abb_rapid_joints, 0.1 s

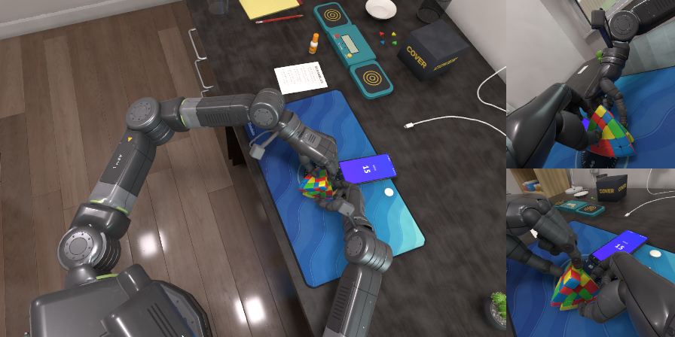R joints 119 -2 -81 47 110 -48 30, 702 203 25, -35 62 -70, 89 46 -3, 25, tips 14 18 124, 14 74 125, 7 44 67, -10 41 60, -22 40 54. L joints 119 58 -72 87 112 -53 -21, 693 231 81, 23 -33 -91, -64 66 -40, 14, tips 14 -25 125, 15 -65 125, 7 -44 74, -9 -40 66, -21 -39 59. Torso joints 26. Camera 414 0 801, 16 38 -91, 94 -33 2
T_ROB_R: MoveAbsJ [119.2,-2.1,-80.9,47.2,110.0,-47.7,29.9], vmax, fine, tool0;
T_ROB_R: g_MoveTo 25.5;
T_ROB_R: Set_thumb [14.5,18.4,124.2];
T_ROB_R: Set_index [14.5,74.2,125.1];
T_ROB_R: Set_middle [6.5,43.5,67.3];
T_ROB_R: Set_ring [-9.7,41.4,59.9];
T_ROB_R: Set_little [-21.7,40.4,54.4];
T_ROB_L: MoveAbsJ [119.5,58.1,-71.8,86.6,112.3,-52.8,-21.0], vmax, fine, tool0;
T_ROB_L: g_MoveTo 14.1;
T_ROB_L: Set_thumb [13.6,-25.2,125.0];
T_ROB_L: Set_index [15.4,-64.9,125.4];
T_ROB_L: Set_middle [6.7,-43.5,73.7];
T_ROB_L: Set_ring [-9.5,-40.2,65.6];
T_ROB_L: Set_little [-21.2,-39.4,59.2];
Set_torso [25.8];

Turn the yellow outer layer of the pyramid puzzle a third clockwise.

T_ROB_R: MoveAbsJ [118.0,-2.7,-79.3,45.7,111.6,-48.4,27.9], vmax, fine, tool0;
T_ROB_R: g_MoveTo 10.6;
T_ROB_R: Set_thumb [16.5,27.3,123.1];
T_ROB_R: Set_index [15.7,66.0,123.8];
T_ROB_R: Set_middle [6.5,43.5,68.0];
T_ROB_R: Set_ring [-10.5,40.9,59.3];
T_ROB_R: Set_little [-21.3,39.9,54.9];
T_ROB_L: MoveAbsJ [118.5,58.8,-72.5,87.6,113.6,-49.7,-22.3], vmax, fine, tool0;
T_ROB_L: g_MoveTo 0.5;
T_ROB_L: Set_thumb [16.6,-42.1,120.5];
T_ROB_L: Set_index [17.0,-52.9,121.9];
T_ROB_L: Set_middle [6.7,-43.5,71.7];
T_ROB_L: Set_ring [-10.0,-40.2,63.6];
T_ROB_L: Set_little [-21.2,-39.5,57.2];
